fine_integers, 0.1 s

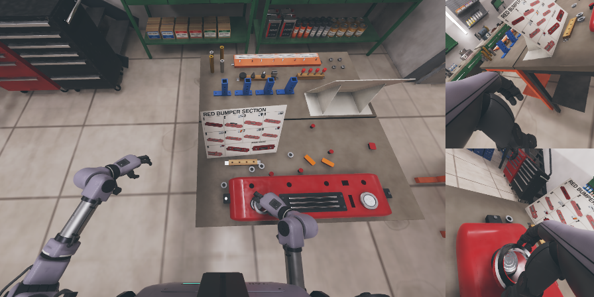R 227 -189 100, 2 1 -100, 73 68 3, 80, tips 14 -2 125, 25 93 125, 5 94 125, -12 42 58, -28 40 52. L 390 391 142, 2 -2 -100, -82 57 -3, 64, tips 15 -8 124, 24 -86 125, 5 -86 126, -11 -40 66, -27 -37 59. Base. Head 0 69. Camera 216 0 875, 36 0 -93, 0 -100 0
22668,-18950,10046,12455,28679,334,8028,1398,-153,12460,2475,9337,12522,500,9412,12547,-1165,4190,5750,-2766,3990,5239,39035,39064,14239,-14454,27788,-381,6357,1525,-752,12431,2405,-8594,12539,500,-8626,12550,-1133,-4036,6622,-2699,-3732,5900,0,0,0,-14,12007

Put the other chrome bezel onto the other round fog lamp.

22867,-17747,10046,11068,29253,345,6522,1434,638,12558,2482,8918,12563,500,9061,12545,-1143,4111,5817,-2747,4001,5240,39028,39099,14251,-14454,27789,-382,6385,1535,-765,12433,2384,-8578,12539,500,-8643,12553,-1134,-4036,6632,-2734,-3755,5869,0,16,0,-18,12006
